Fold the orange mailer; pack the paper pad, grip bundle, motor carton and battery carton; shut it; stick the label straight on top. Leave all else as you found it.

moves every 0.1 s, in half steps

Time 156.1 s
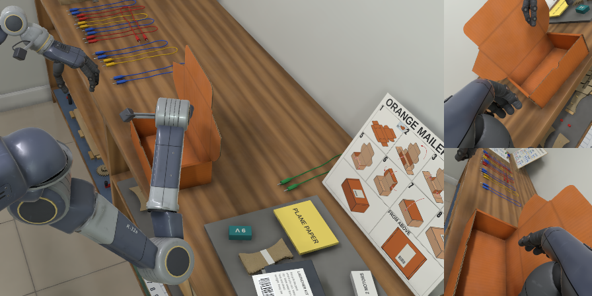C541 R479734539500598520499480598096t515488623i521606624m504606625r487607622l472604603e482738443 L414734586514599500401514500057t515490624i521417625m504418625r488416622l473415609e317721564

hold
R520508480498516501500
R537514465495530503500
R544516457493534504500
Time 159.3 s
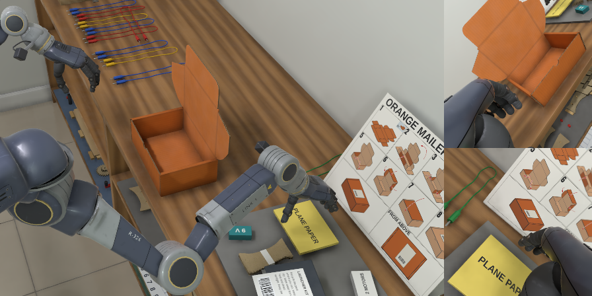C541 R562759501500600500587500549096t515488623i521606624m504606625r487607622l472603603e487732435 L415734585514599500401514500057t515490624i521417625m504418625r488416622l473415609e317721564

R497500502 L496500500
hold
hold
hold
Rt501490496i501509496m500508499r499507497l497506496
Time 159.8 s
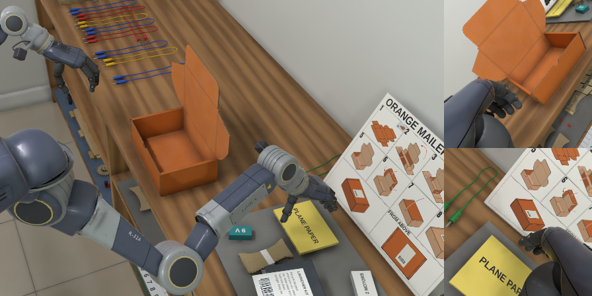C541 R562760501500600500587500549096t515488623i521606624m504607625r487608622l472604603e487732435 L415734585514599500401514500057t515490624i521417625m504418625r488416622l473415609e317721564

Ri502508497l496505497
Rt501491496i502508496m500507499
Ri501507496l497505497
Ri501510495l498505496
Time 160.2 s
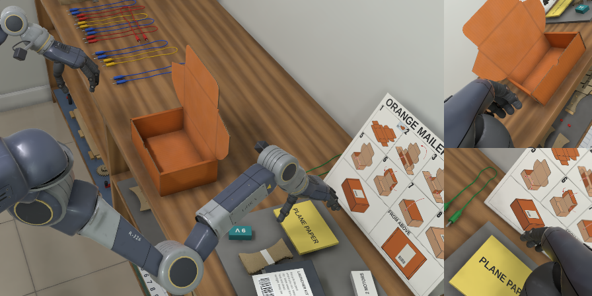C541 R562759501500600500587500549096t516477619i523616619m504615624r487614619l468609599e487732435 L415734585514599500401514500057t515490624i521417625m504418625r488416622l473415609e317721564

Ri501512493l498505496
Rl498506495
Rl498506494
hold
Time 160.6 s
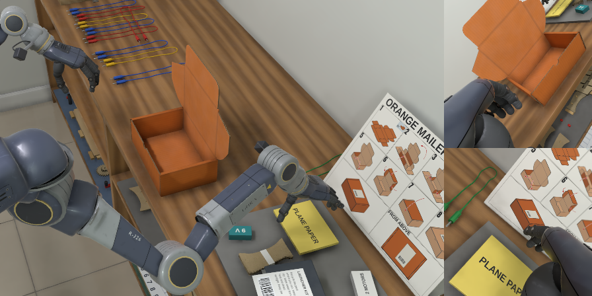C541 R562759501500600500587500549096t516477618i524626613m504615624r487614619l466616593e487732435 L415734585514599500401514500057t515490624i521417625m504418625r488416622l473415609e317721564

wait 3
R498498497
hold
hold
R497498499
hold
R497504499t500502501l500499502
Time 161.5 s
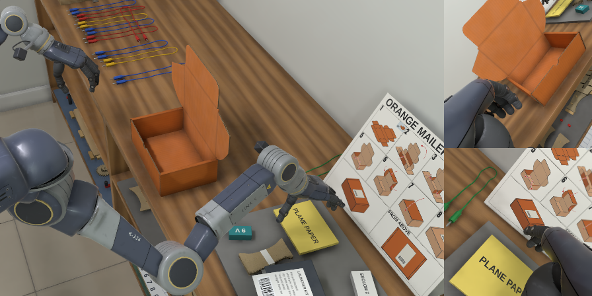C541 R562759501500600500587500549096t516477618i524627613m504615624r487614619l465618591e487732435 L415734585514599500401514500057t515490624i521417625m504418625r488416622l473415609e317721564

R501532502
R503560505l500500501e491510504
R500560504l500501499
R498544501l500502498
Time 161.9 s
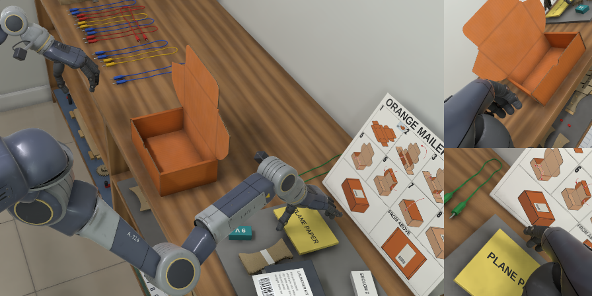C541 R562769502500600500587500549096t516479619i524627613m504615624r487614619l465617593e485734435 L415734585514599500401514500057t515490624i521417625m504418625r488416622l473415609e317721563

R497522499
Rl499502498
hold
R499498498
Rt500502501
